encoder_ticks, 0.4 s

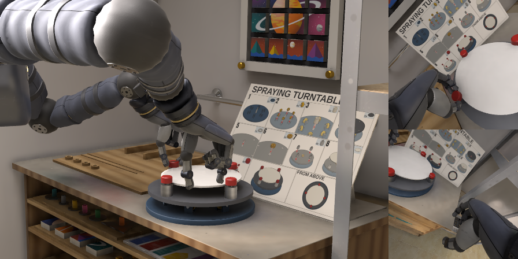R joints 95 69 -115 136 -139 57 -111, 429 -215 151, 0 0 -100, 97 25 0, 36, tips 15 12 124, 15 81 125, 6 43 75, -10 40 66, -22 39 59. L joints 27 33 -42 120 13 -94 58, 495 165 96, 0 0 -100, -99 -17 0, 24, tips 15 -27 124, 24 -66 126, 7 -65 125, -10 -41 58, -22 -41 53. Torso joints 709. Base. Camera 5 -1280 461, 35 92 -18, 94 -35 1
3127,2830,740,3597,461,2694,790,36,15,12,124,15,81,125,6,43,75,-10,40,66,-22,39,59,2360,2427,1566,3416,2201,974,2703,24,15,-27,124,24,-66,126,7,-65,125,-10,-41,58,-22,-41,53,709,0,0,2048

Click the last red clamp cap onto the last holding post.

3128,2830,740,3597,461,2694,790,36,15,12,124,15,82,125,6,43,75,-10,40,67,-21,39,59,2360,2427,1566,3416,2201,974,2703,35,15,-21,124,24,-72,126,7,-72,125,-10,-39,61,-21,-40,57,709,0,0,2048
